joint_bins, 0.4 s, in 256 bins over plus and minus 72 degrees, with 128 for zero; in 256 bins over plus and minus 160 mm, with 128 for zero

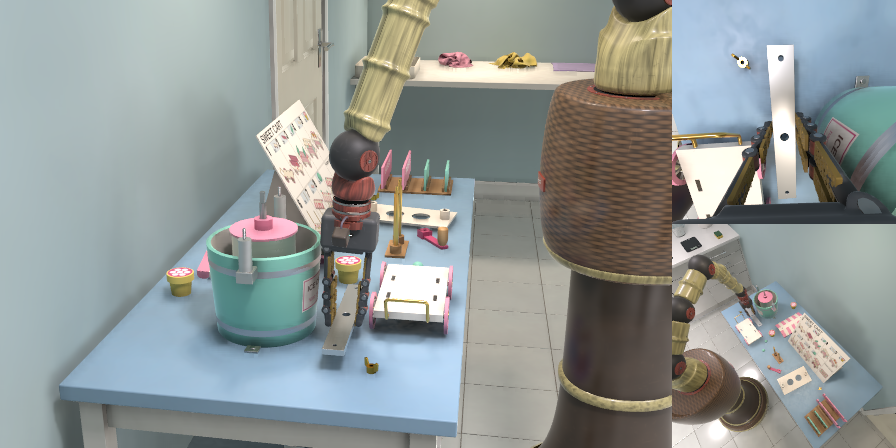R joints -32 64 8 84 -5 21 134, 588 337 54, 5 0 -100, 99 -13 5, 36. Torso joints 399. Base. Camera 542 1639 662, 4 -94 -33, -100 -5 0

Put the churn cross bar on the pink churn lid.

127 109 128 140 129 135 127 1 128 128 128 128
